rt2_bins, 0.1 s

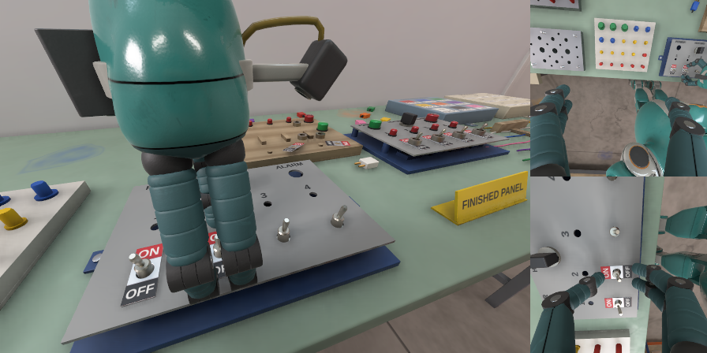R 301 -22 57, -1 0 -100, -100 0 1, 37, tips 0 -28 145, 12 26 147, -12 26 147. L 306 315 391, 0 0 -100, 0 -100 0, 126, tips 0 75 145, 12 -74 147, -12 -74 147. Base. Head -18 33. Camera 193 -27 182, 80 -26 -55, -30 -95 0

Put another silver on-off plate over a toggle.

0 128 128 138 128 128 125 180 128 128 128 128 128 128 128 128 128 128 128 128 128 128 128 0 128 128 128 128 128 128 128 128 128 128 128 128 128 128
